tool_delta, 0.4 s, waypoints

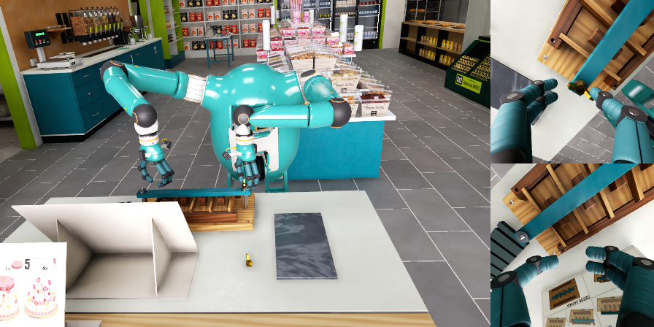R -323 533 1079, 0 100 0, 84 0 -54, 36, tips 0 -27 130, 12 26 131, -12 26 130. L -27 564 1119, -2 100 -1, -48 0 88, 48, tips 0 35 146, 12 -30 146, -12 -30 146. Base. Camera 696, -2 40 91, 100 5 0

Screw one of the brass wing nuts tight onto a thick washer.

R502500499500500500501t500499500i500499500m500500500 L498500499500500501498t500497500i500499500m500501500 B500501500
